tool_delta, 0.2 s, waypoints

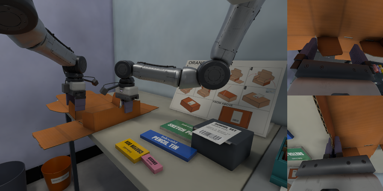R -69 208 611, 2 100 -1, -72 2 69, 3. L -295 190 611, -6 100 -5, 70 1 -72, 94. Base. Camera 260, 0 23 97, 100 -1 0

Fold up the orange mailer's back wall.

R500503498498501505497 L499524487498506500490 B500500500
